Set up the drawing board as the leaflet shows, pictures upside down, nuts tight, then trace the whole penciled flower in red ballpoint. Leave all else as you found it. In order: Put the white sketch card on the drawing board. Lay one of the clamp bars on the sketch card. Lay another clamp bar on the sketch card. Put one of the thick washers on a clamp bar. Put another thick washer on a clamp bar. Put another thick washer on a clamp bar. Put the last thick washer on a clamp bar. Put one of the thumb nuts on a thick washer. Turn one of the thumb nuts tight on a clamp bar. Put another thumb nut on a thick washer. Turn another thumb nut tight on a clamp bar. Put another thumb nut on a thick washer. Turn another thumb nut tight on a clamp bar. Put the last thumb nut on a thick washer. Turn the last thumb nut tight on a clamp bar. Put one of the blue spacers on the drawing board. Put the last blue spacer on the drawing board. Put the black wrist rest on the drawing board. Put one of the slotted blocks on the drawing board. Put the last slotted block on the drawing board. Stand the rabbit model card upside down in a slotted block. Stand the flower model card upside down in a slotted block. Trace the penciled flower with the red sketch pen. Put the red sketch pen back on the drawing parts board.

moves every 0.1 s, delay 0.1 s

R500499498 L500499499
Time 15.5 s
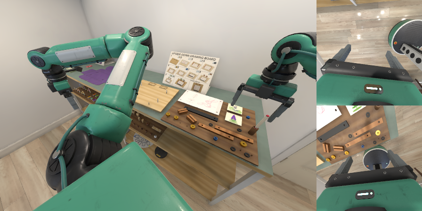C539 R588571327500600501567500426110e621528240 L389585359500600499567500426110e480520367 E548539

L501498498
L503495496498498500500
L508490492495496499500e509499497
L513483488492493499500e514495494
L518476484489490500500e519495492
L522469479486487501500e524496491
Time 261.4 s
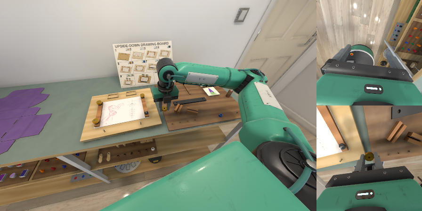C546 R506604344500600501597499525028e596567351 L346616206500600500480500598110e390568123 E477546

R475499503500468500500
R476499504500468500500
R476502503500467500500
R476501503500468501500
R478501503500471501500
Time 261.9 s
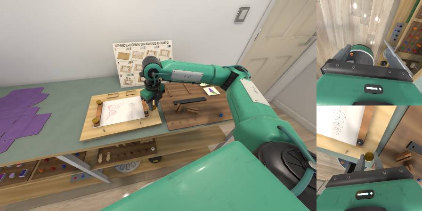C546 R492603346500600500566499575028e582566356 L346615206500600500480500598110e390568124 E477546

R482501503501475500500
R487503501501482500500
R492503500500488500500
R497502500500494501500
hold
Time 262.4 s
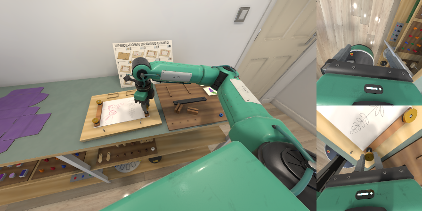C546 R483605347500600501533499595028e573567358 L346615206500600500480500598110e391568123 E477546

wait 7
R501499500
hold
hold
hold
R501500499
R502503499
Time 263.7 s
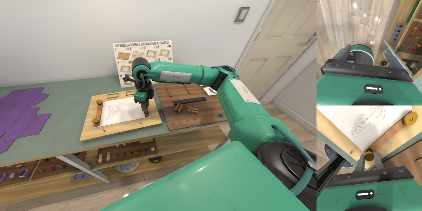C546 R482605347499600501530499596028e573567358 L346615206500600500480500598110e390568123 E477546

R502505500
R502505500
R501505500
R501505499
R501505499
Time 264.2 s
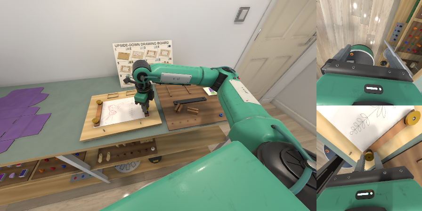C546 R483607347499600501530499596028e573569357 L346615206500600500480500598110e390568123 E477546

R501505499
R501505500
R501505500
hold
R501501499
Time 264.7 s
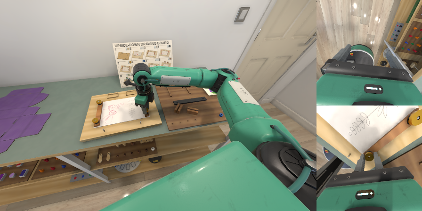C546 R482611347500600501529499596028e573570357 L346615206500600500480500598110e390568123 E477546

hold
hold
R501499500
hold
R501499500500500500500
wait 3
R501499499500515500500
R501500499500532500500
R501500499500547500500
R501500499500555501500
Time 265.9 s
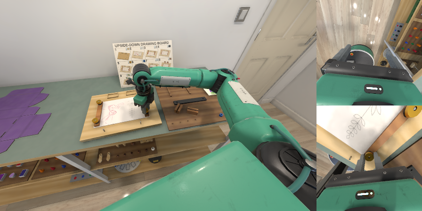C546 R482611347500600501550499587028e573571357 L346615206500600500480500598110e390568124 E477546

R500500499500558501500
R500500500500559501500
R500500500500559501500
R500500500500559501500
R500500500500559501500
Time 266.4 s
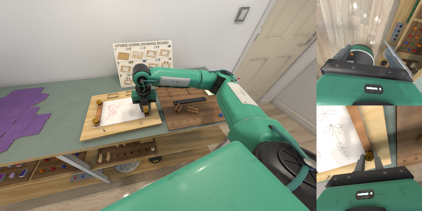C546 R482611347500600501600500500028e573573357 L346615206500600500480500598110e390568124 E477546

R500500500500559501500
R500500501501559501500
R500500501501559501500e500501500
R500500501501559501500e501490501
R500500501501560501500e502487501
